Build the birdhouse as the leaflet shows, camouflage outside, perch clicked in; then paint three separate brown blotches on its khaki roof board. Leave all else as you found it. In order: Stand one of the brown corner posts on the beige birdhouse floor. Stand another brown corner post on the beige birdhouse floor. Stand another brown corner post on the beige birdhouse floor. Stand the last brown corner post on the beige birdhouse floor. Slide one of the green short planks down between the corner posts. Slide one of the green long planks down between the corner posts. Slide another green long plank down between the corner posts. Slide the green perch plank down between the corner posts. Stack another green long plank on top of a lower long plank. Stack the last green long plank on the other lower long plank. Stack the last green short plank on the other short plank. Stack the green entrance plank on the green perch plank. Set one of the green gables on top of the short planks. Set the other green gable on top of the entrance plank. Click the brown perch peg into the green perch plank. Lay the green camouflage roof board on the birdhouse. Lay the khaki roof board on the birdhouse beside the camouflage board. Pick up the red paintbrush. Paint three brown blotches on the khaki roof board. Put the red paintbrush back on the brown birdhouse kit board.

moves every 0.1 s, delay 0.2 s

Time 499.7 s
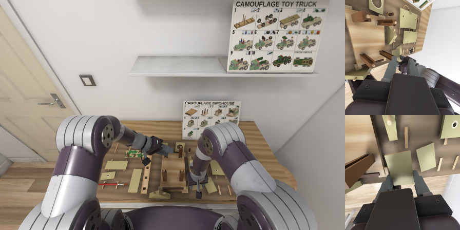C543 R534697317509600499599492512054e533575302 L497655341574566510567426491030e453560294

R477455515499502504500
R474464516500501509500
R473475515501501517500
R475484514502501524500
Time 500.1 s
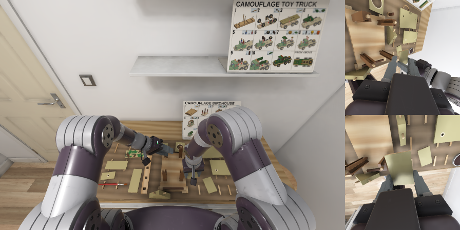C543 R525677323505600499599495509054e532557296 L497655341574566510567426491030e453560294

R478489513503501530500
R479490511504501534500
R480489511505501535500
R483488510506501534500
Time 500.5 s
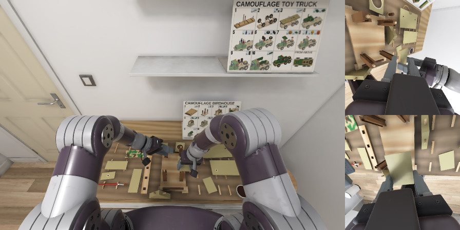C543 R515670329470595502595530508054e538555293 L497655341574566510567426491030e453560294

R487490509505501528500
R491492507503501520500
R495495503502501511500
R498497501501501505500
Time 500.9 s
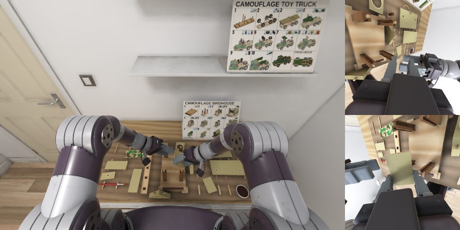C543 R508667333432573508574567510054e547563293 L497655341574566510567426491030e453560294

hold
hold
hold
hold
